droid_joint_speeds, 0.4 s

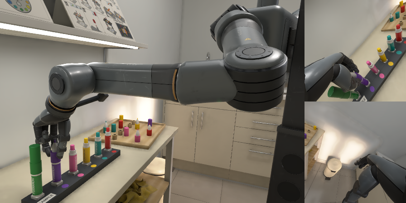R joints 48 146 -79 130 -48 22 159, 380 -424 282, 0 -1 -100, 100 -1 0, 96, tips 17 -13 122, 29 106 123, 6 107 125, -18 107 121. L joints -46 51 36 113 69 -52 -8, 320 607 115, -1 0 -100, -99 -13 1, 15, tips 17 -32 123, 25 -63 124, 6 -64 125, -13 -40 59. Torso joints 686. Base. Camera -230 813 358, 69 -70 -18, -71 -71 4

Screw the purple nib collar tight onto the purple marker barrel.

[0.00, 0.00, 0.00, 0.00, 0.00, 0.00, 0.00, 0.00, 0.000, 0.000, 0.000, 0.000, 0.000, 0.000, 0.000, 0.000, 0.000, 0.000, 0.000, 0.000, 0.03, 0.08, 0.06, -0.15, 0.43, -0.09, -0.60, 1.00, 0.000, 0.000, 0.000, 0.000, 0.000, 0.000, 0.000, 0.000, 0.000, 0.000, -0.004, -0.006, 0.000, 0.000, 0.000, 0.000]
